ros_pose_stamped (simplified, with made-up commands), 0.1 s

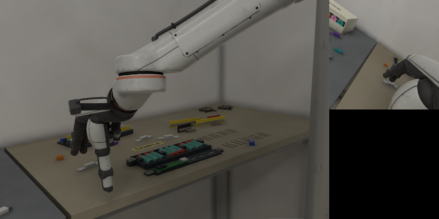R 183 577 873, 16 17 -97, 76 60 24, 136, tips 21 -16 175, 34 147 177, 9 149 178, -14 57 94, -30 55 84. Base. Camera -518 355 1149, 98 7 -21, 6 -100 -3
pose: {position: {x: 0.1832, y: 0.5773, z: 0.8730}, orientation: {x: 0.430, y: 0.895, z: 0.115, w: 0.036}}
gripper: {position: 0.1363}
thumb: {thumb_x: 0.0211, thumb_y: -0.0160, thumb_z: 0.1751}
index: {index_x: 0.0335, index_y: 0.1474, index_z: 0.1775}
middle: {middle_x: 0.0091, middle_y: 0.1494, middle_z: 0.1781}
ring: {ring_x: -0.0138, ring_y: 0.0574, ring_z: 0.0937}
little: {little_x: -0.0303, little_y: 0.0555, little_z: 0.0843}
base: {forward: 0.0000, left: 0.0000, turn_left: 0.000}

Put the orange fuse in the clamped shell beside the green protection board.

pose: {position: {x: 0.1862, y: 0.5795, z: 0.8743}, orientation: {x: 0.430, y: 0.895, z: 0.115, w: 0.036}}
gripper: {position: 0.1340}
thumb: {thumb_x: 0.0211, thumb_y: -0.0080, thumb_z: 0.1771}
index: {index_x: 0.0335, index_y: 0.1434, index_z: 0.1785}
middle: {middle_x: 0.0091, middle_y: 0.1454, middle_z: 0.1781}
ring: {ring_x: -0.0138, ring_y: 0.0574, ring_z: 0.0939}
little: {little_x: -0.0302, little_y: 0.0555, little_z: 0.0835}
